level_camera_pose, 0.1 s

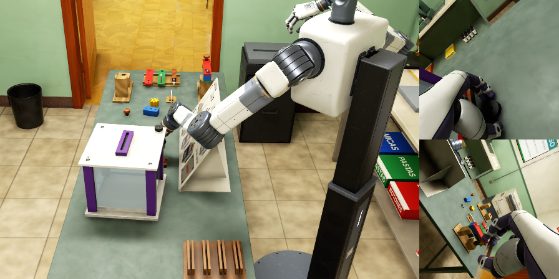R 398 710 1979, -25 90 36, -95 -15 -28, 22, tips 15 28 124, 24 65 125, 6 66 125, -10 41 66, -21 39 59. L -174 1118 1608, 0 100 0, 100 0 5, 43, tips 15 -18 124, 24 -76 126, 6 -76 126, -10 -41 66, -21 -39 59. Base. Camera 1134, 3 54 84, 100 -5 0
R600678745475590536405485472022t500500500i500500500m500500500r500500500l500500500 L456780652500600500600500505043t500500500i500500500m500500500r500500500l500500500 B500500500

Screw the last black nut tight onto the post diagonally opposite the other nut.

R600677745475590536405485472022t500499500m500501500 L456779652500600500600500505042t500497500i500502500m500503500
